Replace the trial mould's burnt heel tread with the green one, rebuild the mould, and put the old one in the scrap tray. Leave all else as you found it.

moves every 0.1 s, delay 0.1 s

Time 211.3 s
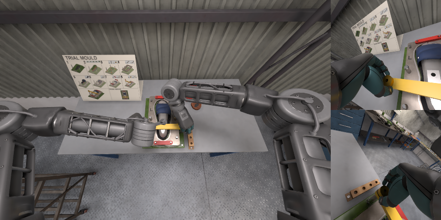C563 R522638296500600500556500417031t515523624i524570625m506568625r490540566e583568281 L469638294500600500564500423028t515476624i524432626m506432625r490459566e396571274 E500563

Rt500498500i500496501m500495500 Lt500498500i500502500m500501500
Ri500496501m500499500 Lt501489497i499506498m500505498r500500499
Ri500495500 Lt501481495i498511497m499509496r500500497
R500500500500501500500i500493499m500501499 Lt502479493i498512496m499511495
R499500500500508500500t501510498i499494498m500494498r500500499 L500500500500508500500t502477493i498513496m499512495r500500497
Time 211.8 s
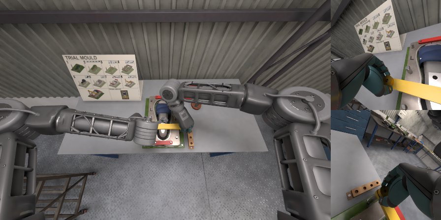C563 R522638296500600500559500419028t515522624i524565626m506565626r490540566e583568281 L469638294500600500566500425024t516474624i524434625m506434625r490459565e397571274 E500563

R499500500500518500500t502523494i498489496m499488495r500500497 L500500500500519500500t502475492i498515496m500513495r500500497
R499501501500531500500t504534488i497484493m499483493e515503496 L500500500500531499500e475489484
R499500500500542500500t503527491i497485494m499486494r500500497 L500500500500542499500t502473490i498516495m500514494r500500497
R499500500500547500500t503523493i497486495m500488495r500500497e529504489 L500500500500548500500t502472490r500499497e459488468
R500500500500549500500t504526491i497485494m500486494 L500500499500550500500t502470488i497516494m499515493
